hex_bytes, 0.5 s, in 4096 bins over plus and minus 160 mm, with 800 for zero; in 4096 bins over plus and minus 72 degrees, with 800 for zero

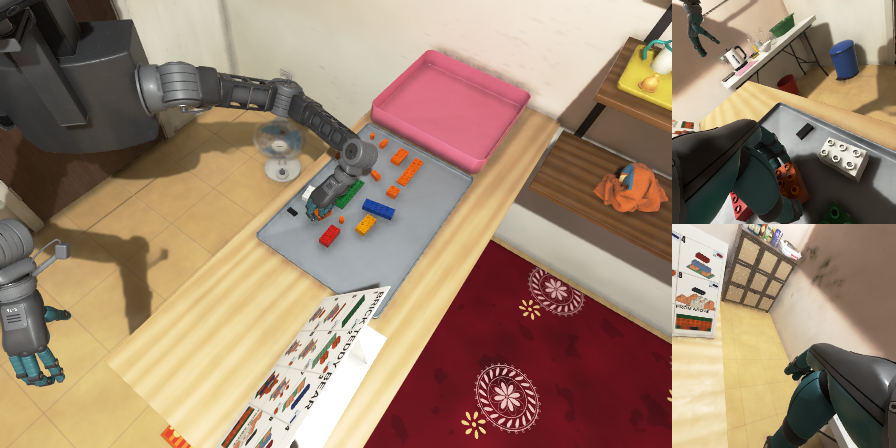R -470 770 220, 0 100 0, 21 0 -98, 96, tips 15 -12 123, 21 106 124, 4 106 125, -13 107 122. L 12 973 691, 0 100 1, 81 0 59, 46, tips 15 -16 125, 23 -78 126, 6 -77 126, -10 -40 66. Base. Camera 1781, 5 83 55, 100 -5 0

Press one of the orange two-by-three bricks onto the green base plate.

8008008008008008000008008008008008008008008008008008008008027FA8167F77F8801B8983363375B7EA8F27C18018D67A78008007E2800800800
